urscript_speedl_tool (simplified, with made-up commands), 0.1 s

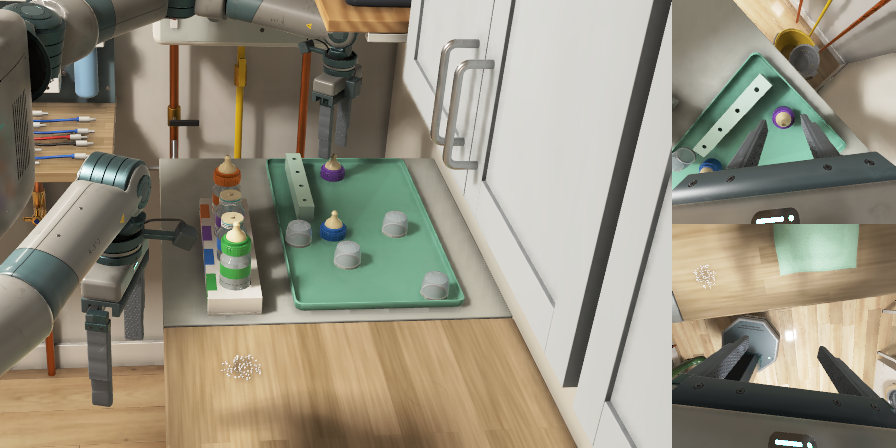R -213 869 1096, 0 100 0, -12 0 -99, 128. L 69 980 1989, 0 100 -1, 47 0 88, 62. Base. Camera 1052, 4 51 86, 100 -8 0

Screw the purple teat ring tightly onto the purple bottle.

right: speedl(in_tool([0.000, 0.000, 0.000, 0.00, 0.00, 0.00]), a=5)
right: rq_move(0)
left: speedl(in_tool([-0.001, -0.003, 0.125, 0.00, 0.00, 0.00]), a=5)
left: rq_move(132)
set_base([0.000, 0.000, 0.00])
